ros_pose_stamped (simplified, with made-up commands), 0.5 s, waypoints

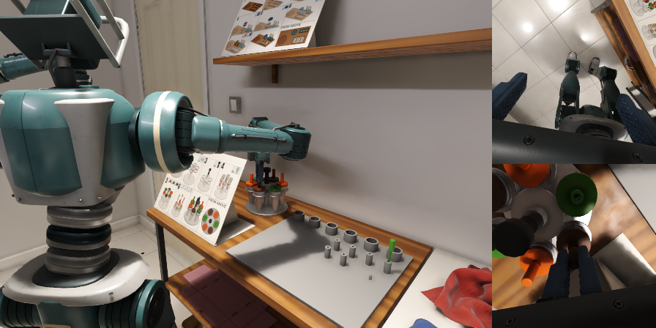R 481 -396 151, 0 0 -100, -95 -32 0, 12. L 309 170 389, 0 0 -100, 0 -100 0, 110. Base. Camera -552 -432 511, 96 8 -28, 8 -100 -1
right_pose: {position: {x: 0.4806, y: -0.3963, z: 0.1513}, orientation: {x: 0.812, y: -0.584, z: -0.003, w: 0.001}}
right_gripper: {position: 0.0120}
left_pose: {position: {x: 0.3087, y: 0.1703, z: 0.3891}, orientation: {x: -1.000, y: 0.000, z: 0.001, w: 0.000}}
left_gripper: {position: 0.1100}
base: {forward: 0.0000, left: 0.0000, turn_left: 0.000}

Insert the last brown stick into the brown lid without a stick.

right_pose: {position: {x: 0.4794, y: -0.3954, z: 0.1444}, orientation: {x: 0.812, y: -0.584, z: -0.002, w: 0.000}}
right_gripper: {position: 0.0002}
